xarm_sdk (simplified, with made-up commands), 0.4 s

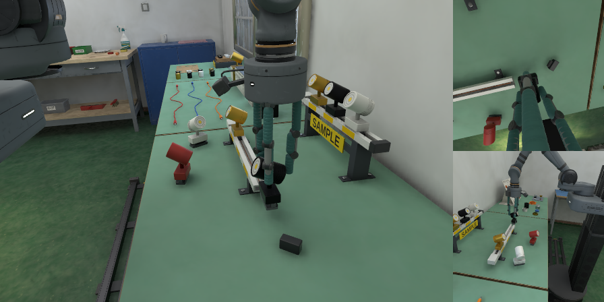R 547 106 111, 0 0 -100, 51 -86 0, 47. Camera 411 -356 382, 10 90 -44, 99 -13 -5
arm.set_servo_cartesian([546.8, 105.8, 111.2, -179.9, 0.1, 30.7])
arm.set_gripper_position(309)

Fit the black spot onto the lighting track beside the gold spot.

arm.set_servo_cartesian([544.4, 120.9, 111.0, -179.6, 1.3, 31.2])
arm.set_gripper_position(251)
